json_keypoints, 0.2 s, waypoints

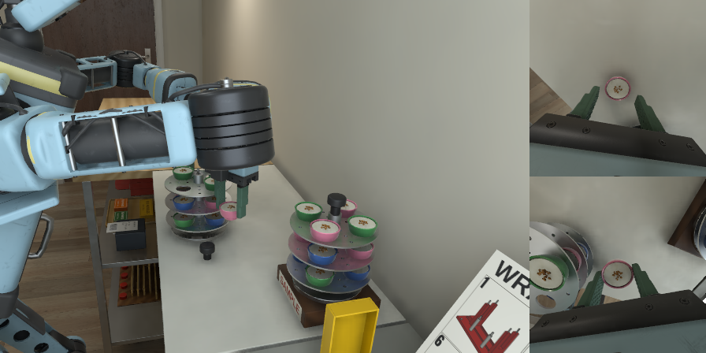R 442 -155 117, 1 1 -100, 41 -91 0, 50. L 483 168 63, 0 -1 -100, 57 -82 1, 63. Camera 139 -879 507, 43 82 -37, 89 -45 5
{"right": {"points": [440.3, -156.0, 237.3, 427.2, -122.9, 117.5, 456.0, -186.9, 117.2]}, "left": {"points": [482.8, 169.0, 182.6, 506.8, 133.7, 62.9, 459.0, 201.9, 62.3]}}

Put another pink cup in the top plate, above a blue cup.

{"right": {"points": [402.9, -138.5, 286.5, 391.2, -110.0, 166.6, 415.9, -165.1, 166.3]}, "left": {"points": [483.0, 168.8, 182.4, 507.0, 133.8, 62.7, 459.1, 202.1, 62.2]}}
